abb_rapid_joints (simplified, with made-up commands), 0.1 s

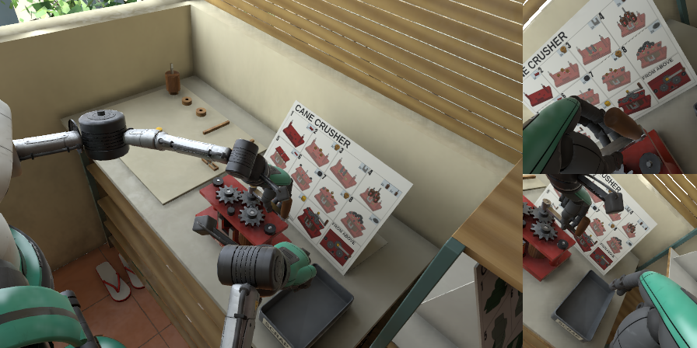R joints 68 89 -38 129 85 -75 32, 432 -288 263, 0 1 -100, 98 18 0, 96, tips 15 -12 123, 23 106 124, 6 106 125, -10 40 66, -21 39 60. L joints 91 1 -75 67 43 -85 65, 615 -89 172, 0 0 -100, -100 -6 0, 11, tips 15 -33 124, 24 -59 125, 6 -59 125, -10 -42 56, -22 -41 51. Torso joints 230. Base. Camera 159 -502 846, 51 52 -68, 77 -63 9
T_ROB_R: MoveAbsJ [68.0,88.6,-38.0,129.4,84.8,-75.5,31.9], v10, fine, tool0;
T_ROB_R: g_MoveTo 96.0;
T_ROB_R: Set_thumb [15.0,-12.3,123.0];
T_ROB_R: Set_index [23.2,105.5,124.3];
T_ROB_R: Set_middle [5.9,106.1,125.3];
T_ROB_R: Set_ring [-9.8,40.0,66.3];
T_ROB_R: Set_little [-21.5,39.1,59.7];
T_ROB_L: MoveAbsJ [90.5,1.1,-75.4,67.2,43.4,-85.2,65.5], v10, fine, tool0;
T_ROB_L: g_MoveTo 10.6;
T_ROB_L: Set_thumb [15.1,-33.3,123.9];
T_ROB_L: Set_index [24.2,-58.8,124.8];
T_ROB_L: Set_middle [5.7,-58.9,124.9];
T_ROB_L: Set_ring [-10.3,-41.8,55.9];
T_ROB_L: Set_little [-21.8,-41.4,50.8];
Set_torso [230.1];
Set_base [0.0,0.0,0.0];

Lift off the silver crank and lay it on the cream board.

T_ROB_R: Set_thumb [14.9,-11.9,123.1];
T_ROB_R: Set_index [23.1,105.6,124.3];
T_ROB_R: Set_middle [5.9,106.2,125.3];
T_ROB_R: Set_ring [-9.8,40.0,66.1];
T_ROB_R: Set_little [-21.3,39.1,59.6];
T_ROB_L: MoveAbsJ [90.8,0.8,-75.2,66.7,43.5,-85.4,65.3], v30, fine, tool0;
T_ROB_L: g_MoveTo 0.0;
T_ROB_L: Set_thumb [17.1,-54.5,115.7];
T_ROB_L: Set_index [21.8,-48.7,121.0];
T_ROB_L: Set_middle [5.4,-48.8,120.2];
T_ROB_L: Set_ring [-10.1,-41.6,56.4];
T_ROB_L: Set_little [-21.4,-41.4,50.7];
